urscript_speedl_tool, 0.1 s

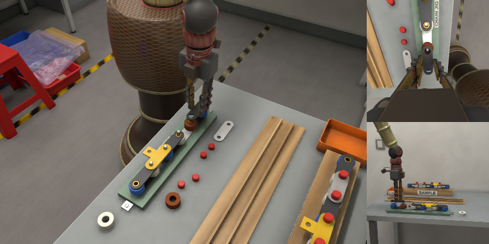R 33 616 670, 0 100 0, -84 0 55, 29. Base. Camera 1481, -1 72 70, 100 1 0

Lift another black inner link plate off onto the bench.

speedl(in_tool([-0.169, -0.046, -0.029, 0.00, 0.00, 0.00]), a=5)
rq_move(219)
set_base([0.000, 0.000, 0.00])
